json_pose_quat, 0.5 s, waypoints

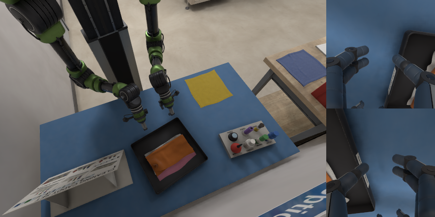R 421 -68 905, -1 0 -100, -100 7 1, 40, tips 0 -29 145, 12 28 147, -12 28 147. L 422 96 905, -1 0 -100, 100 7 -1, 40, tips 0 29 146, 12 -28 147, -12 -28 147. Base. Camera 793 -124 1738, -42 22 -88, 51 86 -3
{"right": {"position": [0.421, -0.068, 0.905], "rotation": [0.002, 0.683, -0.730, -0.003], "gripper": 0.040, "thumb": [0.000, -0.029, 0.145], "index": [0.012, 0.028, 0.147], "middle": [-0.012, 0.028, 0.147]}, "left": {"position": [0.422, 0.096, 0.905], "rotation": [0.006, -0.684, -0.730, 0.002], "gripper": 0.040, "thumb": [0.000, 0.029, 0.146], "index": [0.012, -0.028, 0.147], "middle": [-0.012, -0.028, 0.147]}, "base": [0.000, 0.000, 0.000]}

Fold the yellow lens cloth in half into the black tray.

{"right": {"position": [0.421, -0.067, 0.905], "rotation": [0.003, 0.683, -0.730, 0.000], "thumb": [0.000, -0.028, 0.145], "middle": [-0.012, 0.027, 0.146]}, "left": {"position": [0.421, 0.097, 0.905], "rotation": [0.003, -0.684, -0.729, 0.001], "middle": [-0.012, -0.027, 0.147]}, "base": [-0.018, 0.117, -0.028]}
